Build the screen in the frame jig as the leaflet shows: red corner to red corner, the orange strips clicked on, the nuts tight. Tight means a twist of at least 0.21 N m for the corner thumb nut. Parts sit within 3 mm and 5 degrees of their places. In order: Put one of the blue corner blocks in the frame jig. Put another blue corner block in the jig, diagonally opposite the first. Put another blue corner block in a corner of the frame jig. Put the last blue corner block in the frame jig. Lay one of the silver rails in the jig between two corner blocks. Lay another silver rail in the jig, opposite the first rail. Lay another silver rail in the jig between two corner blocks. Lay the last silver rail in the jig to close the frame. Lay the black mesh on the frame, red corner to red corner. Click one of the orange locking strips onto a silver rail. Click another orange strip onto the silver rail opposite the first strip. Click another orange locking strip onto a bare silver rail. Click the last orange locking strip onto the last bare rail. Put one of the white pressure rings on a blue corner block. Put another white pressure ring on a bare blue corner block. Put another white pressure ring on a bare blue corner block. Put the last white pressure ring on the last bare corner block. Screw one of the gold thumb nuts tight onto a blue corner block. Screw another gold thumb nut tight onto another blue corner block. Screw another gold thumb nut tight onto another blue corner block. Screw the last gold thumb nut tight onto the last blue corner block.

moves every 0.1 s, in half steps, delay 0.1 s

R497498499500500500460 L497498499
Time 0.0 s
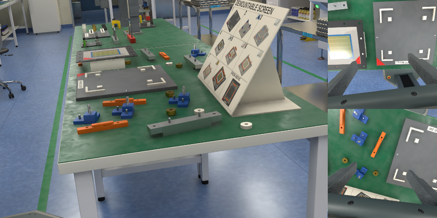C520 R469544546500600500471500596128e474487462 L437534629500600500529500404128e390480698

R497510488500504500460 L493508514500498500500
R494526472500510500460 L486522537500496500500
R491554447500518500467 L476544571500492500500
R488580422500526500500 L466562602500488500500
R486600403500532500500 L458576628500484500500e382562559
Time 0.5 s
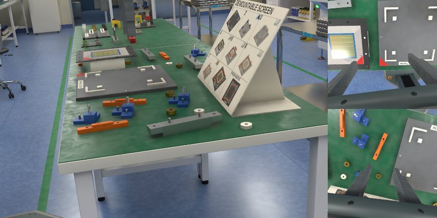C520 R468549542500600500477500597055e474489459 L436538636500600500531500405128e385483701

R483610393500536500500 L455584640500482500500e371560554
R482612391500536500500 L453588645502482499500
R481612394500536500500e447560397 L451590646502482499500
R484600415500528500500 L453588645502482499500
R489584443500518500500 L454586643502482499500
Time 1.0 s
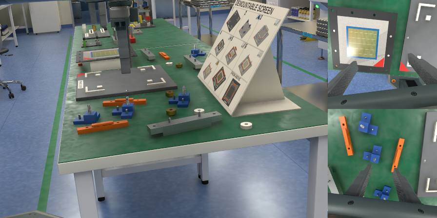C520 R465574519500600500503500600055e463504434 L426557667500600499544499410128e354498712

R494558472 L457576626502484499500
R497532488 L466560602502488499500
R497512495500502500500 L476540566502492499500
L487520535
hold
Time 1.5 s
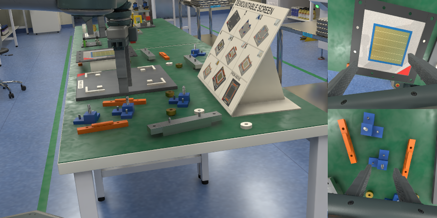C520 R465581516500600500507500600055e461508431 L420569686500600499551499414128e339503714

hold
L500498500
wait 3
L498496496
L498494496
R497498499
hold
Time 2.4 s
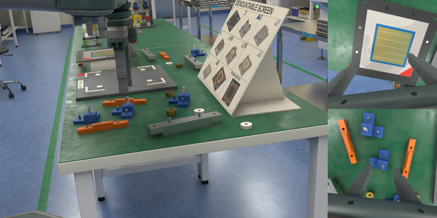C520 R465581516500600500507500600055e461508431 L420569686500600500551500414128e339503714

hold
R499498498
hold
R499502498
R499522498
R500542500
R500556500
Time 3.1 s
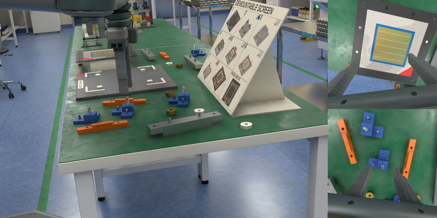C520 R465584516500600500507500600055e461510431 L420569686500600500551500414128e339503714

R500554500499500498500
R499538498
hold
hold
hold
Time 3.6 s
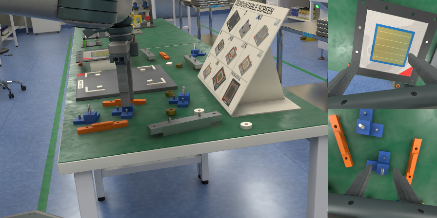C520 R465591516500600500507500600055e461514432 L420569686500600500551500414128e339503714

R499498498500500500460
R499498498500500500460
R499498498500500500463
hold
hold
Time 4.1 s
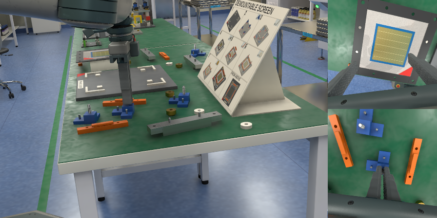C520 R465591516500600500507500600007e461514432 L420569686500600500551500414128e339503714

hold
R497472499
R496442502502498499500
R492402512502494499500e509448509
R485378529500484500500e522434529
R470392569500466500500e545440572
R455424607498446501500e566456617
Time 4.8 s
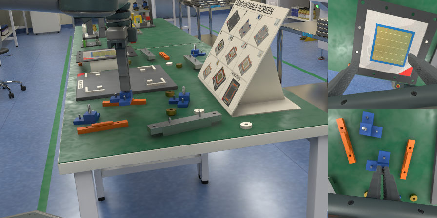C520 R464576519501600500503499600007e464504435 L420569686500600500551500414128e339502714

R442460637498432501500e576476654
R436482651498424501500e573488680
R434492657500422500500e562496685
R432496657502422499500e548500687
R429498656502422499500e534500687
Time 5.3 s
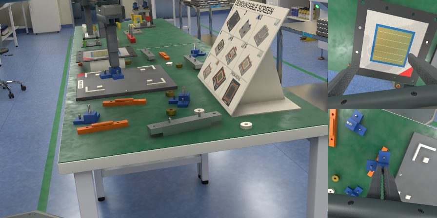C520 R453569546501600499456501590007e477501470 L420569687500600500551500414128e339503714

R429500656503422501500e519502688
R432498657501422502500
R432498657500422500500
R432498657502420499500
R432498657502420499500
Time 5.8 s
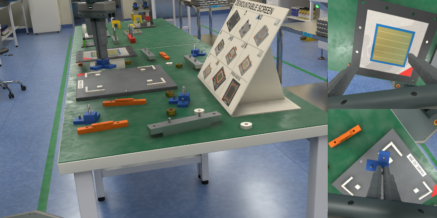C520 R441569575500600499419501559007e479501500 L420569686500600500551500414128e339503714

R432498657503420501500
R433500655503422501500
R435504649504426498500
R441512638504432498500
R455534607504446498500
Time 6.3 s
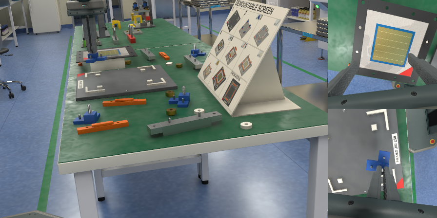C520 R426570610500600499400500503007e468502540 L420569686500600500551500414128e339503714

R470554573504462498500
R486564537
R496562515
R499542503
R499524498
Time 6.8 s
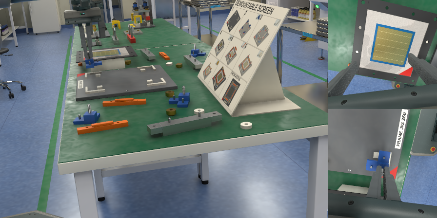C520 R421579622501600500402501482007e464508548 L420569686500600500551500414128e339503714

R499508498500500500500
hold
R499498498
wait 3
R498496496
hold
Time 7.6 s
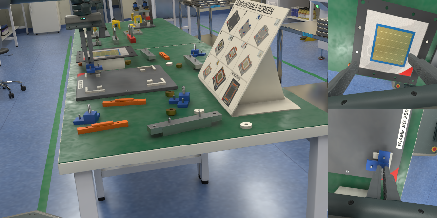C520 R421582622501600500402501482007e463510548 L420569686500600500551500414128e339503714

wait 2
R499504498
R499512498498502501500
R499516498
R497516499
R497516499
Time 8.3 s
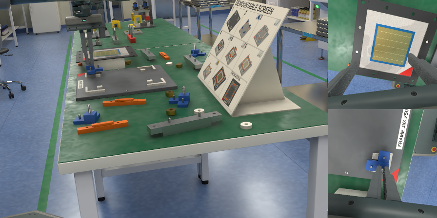C520 R422584622501600500402500482007e463511549 L420569686500600500551500414128e339503714

R497514499
R497514499
R497512499
hold
hold
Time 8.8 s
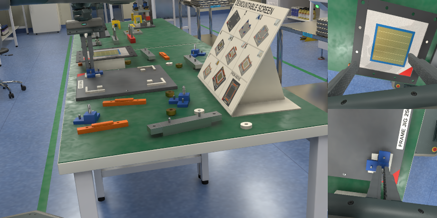C520 R421588622501600499402500482007e463513549 L420569686500600500551500414128e339503714

R499500498
hold
hold
R499498498503500501520
hold
hold
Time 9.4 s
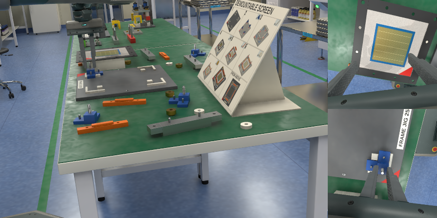C520 R421588622500600500402500482027e463513549 L420569686500600500551500414128e339503714

R498498496500500500500
R498484496
R498458496
R515438480500506500529
R543432451500518500500
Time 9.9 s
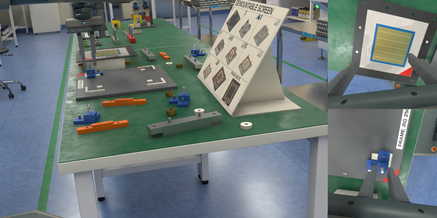C520 R422583622500600500401500483041e464510548 L420569686500600500551500414128e339503714

R574446417500530500500
R597466391500538500500
R610484376500544500500
R614492370500546500500
R614496370500546500500
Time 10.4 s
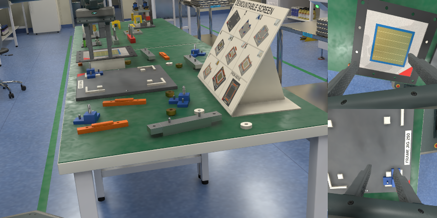C520 R440577602500600501400500508056e475506524 L420569686500600500551500414128e339503714

R614496370498546501500
R614498370498546501500
R616498369498546501500
R616498369497546499500
R616498369499546498500e498496358
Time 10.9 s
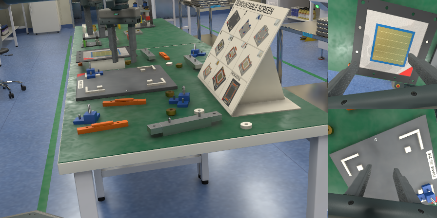C520 R461576579500600501407500536056e480506499 L420569686500600500551499414128e339503714

R616498369499546498500e490496361
R616498369500548500500e484494366
R616498369500548500500
R616498369500546500500
R616498369499546498500
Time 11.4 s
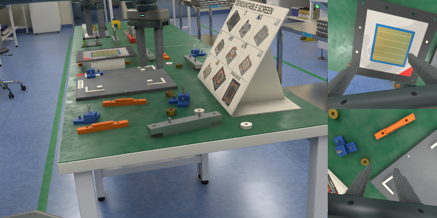C520 R487576551500600501425499567056e477505466 L420569686500600500551500414128e339503714

R613500373499544498500
R595508392499538498500
R566524423499526498500
R537530456499516498500
R515524480
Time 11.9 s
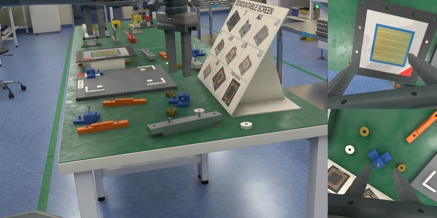C520 R504579532500600501443500582056e472507453 L420569686500600500551500414128e339503714

hold
hold
hold
hold
hold
hold
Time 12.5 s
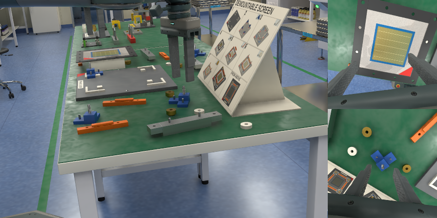C520 R505581531501600500444500583056e472508452 L420569686500600500551500414128e339503714

R498500501
hold
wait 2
R499520498
R499540498500498500500
R499556498
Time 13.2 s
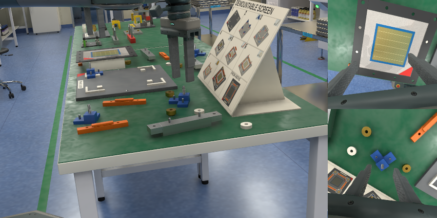C520 R505581531501600500444500583056e472508452 L420569686500600500551500414128e339503714

R499556498e502522510
R499540498
R499520498500500500500
hold
hold
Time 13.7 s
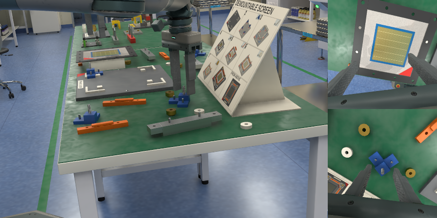C520 R505591531500600500443500583056e472512453 L420569686500600500551500414128e339503714

hold
R499498498500500500460
R499498498500500500460
R499498498500500500460
R499498498500500500484
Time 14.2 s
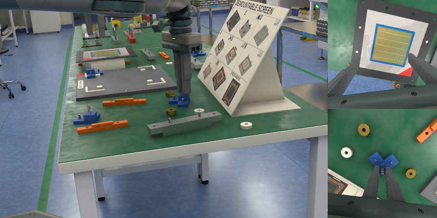C520 R505591531500600500444500583007e472512453 L420569686500600500551500414128e339503714

hold
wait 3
R497474499
R498446501
R495404509500506500500
R488380521500518500500
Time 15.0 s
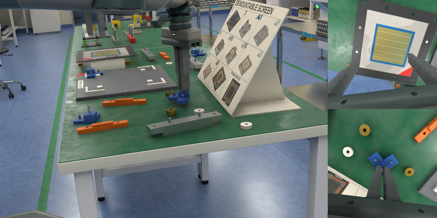C520 R505587532500600500444500583007e473511453 L420569686500600500551500414128e339503714

R473390555500542500500
R458420590500568500500
R448456617500586500500
R444478630501596502500e529484614
R442490635501600502500
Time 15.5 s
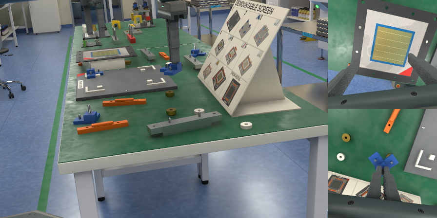C520 R498569549500600499485501599007e477502467 L420569686500600500551500414128e339503714

R441498633500602500500
R443506628502598499500
R448516617502590499500
R460536589502568499500
R472556557503546501500
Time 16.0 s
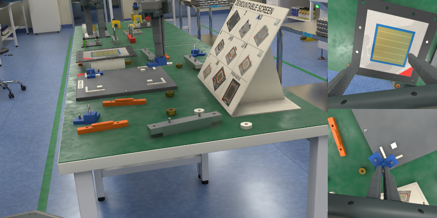C520 R488571572500600499543501590007e480501486 L420569686500600500551500414128e339503714

R485564529
R492560511502512499500
R496542502
hold
hold
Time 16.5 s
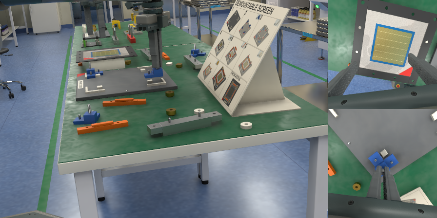C520 R486582578500600500557500582007e480508493 L420569686500600500551500414128e339503714

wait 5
R498496496
hold
hold
R498504496
R498512496500498500500
R500516496
